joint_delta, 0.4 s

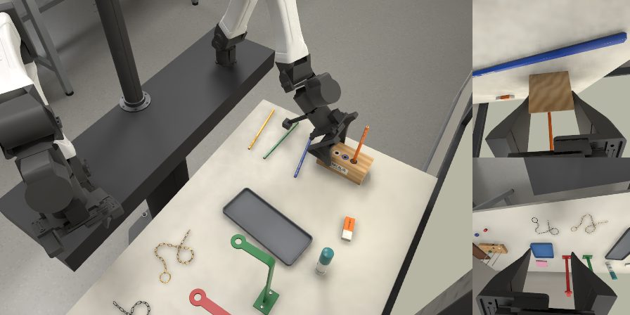R joints -27 -30 126 61 88 -13, 233 -391 200, 37 -14 -92, 25 97 -5, 75. L joints 19 25 128 -22 104 11, 496 180 36, 77 -2 -64, 3 100 1, 75. Camera 636 -504 829, -34 52 -78, 83 56 1

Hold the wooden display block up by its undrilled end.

L495514484500497497475
